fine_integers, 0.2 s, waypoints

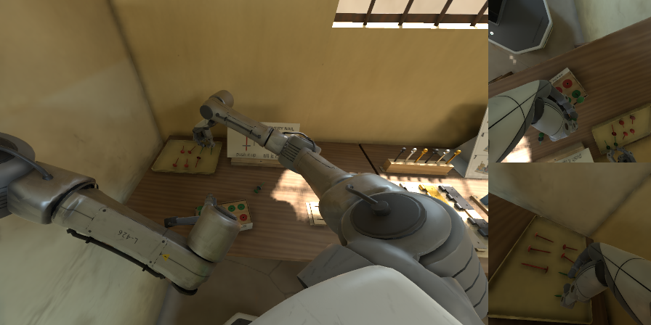R 765 -280 872, -13 -2 -99, 83 55 -11, 4, tips 17 36 122, 19 66 123, 7 47 80, -11 43 71. L 452 -152 926, 90 -39 -21, 19 -8 98, 2, tips 17 -40 134, 26 -58 135, 7 -58 135, -12 -47 60. Base. Head -34 43. Camera 124 -49 1392, 60 -41 -69, -57 -82 0
76509,-27951,87227,-14369,-26754,1132,433,1727,3601,12223,1863,6587,12324,689,4723,7996,-1055,4344,7141,45250,-15160,92564,15563,10212,8268,165,1689,-4023,13363,2638,-5776,13491,723,-5840,13492,-1151,-4707,6017,0,0,0,-6013,7502

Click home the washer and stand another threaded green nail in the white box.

80215,-27939,86554,-14071,-27260,1496,476,1738,3584,12225,1860,6563,12313,684,4747,8024,-1056,4343,7150,45311,-15171,92059,15574,10215,8253,0,1689,-6222,12466,2333,-4690,13021,596,-4925,13034,-1152,-4639,6049,0,3,4,-6009,7502
